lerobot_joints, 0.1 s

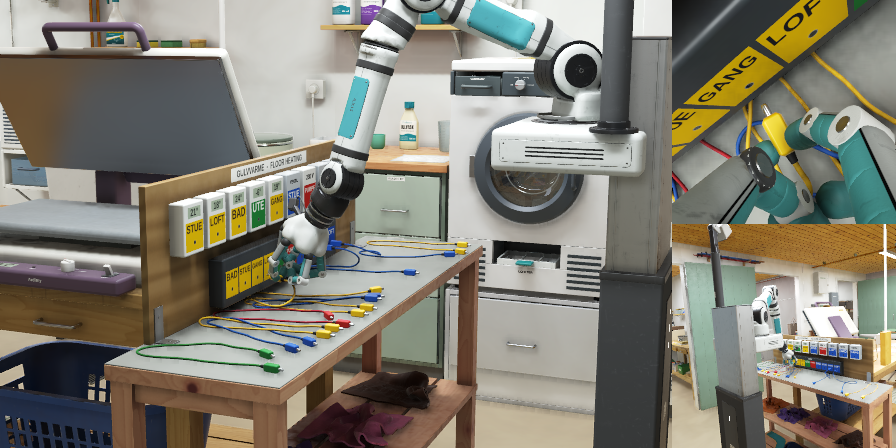R joints -33 57 107 -121 23 -25, 597 248 60, 57 -3 -82, -82 5 -57, 39, tips 0 28 100, 12 -1 143, 16 22 108, -16 22 108, -12 -1 143. Torso joints 831. Base. Camera -346 2206 562, 38 -91 -18, -92 -38 0
{"j1.pos": -33.0, "j2.pos": 56.5, "j3.pos": 106.9, "j4.pos": -121.5, "j5.pos": 23.3, "j6.pos": -25.1, "grip.pos": 25, "thumb_x.pos": 0.0, "thumb_y.pos": 28.3, "thumb_z.pos": 100.4, "index_x.pos": 11.5, "index_y.pos": -1.0, "index_z.pos": 142.6, "middle_x.pos": 16.0, "middle_y.pos": 21.8, "middle_z.pos": 108.0, "ring_x.pos": -16.0, "ring_y.pos": 21.8, "ring_z.pos": 108.5, "little_x.pos": -12.1, "little_y.pos": -0.8, "little_z.pos": 143.2, "t1.pos": 831.2, "forward.pos": 0.0, "left.pos": 0.0, "turn_left.pos": 0.0}

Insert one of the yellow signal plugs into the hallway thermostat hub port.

{"j1.pos": -31.3, "j2.pos": 56.7, "j3.pos": 107.4, "j4.pos": -133.2, "j5.pos": 23.0, "j6.pos": -19.4, "grip.pos": 24, "thumb_x.pos": 0.0, "thumb_y.pos": 28.3, "thumb_z.pos": 100.5, "index_x.pos": -3.8, "index_y.pos": 0.2, "index_z.pos": 132.3, "middle_x.pos": 16.0, "middle_y.pos": 21.9, "middle_z.pos": 108.1, "ring_x.pos": -15.7, "ring_y.pos": 22.1, "ring_z.pos": 107.7, "little_x.pos": 4.0, "little_y.pos": 0.0, "little_z.pos": 132.6, "t1.pos": 831.2, "forward.pos": 0.0, "left.pos": 0.2, "turn_left.pos": 0.0}
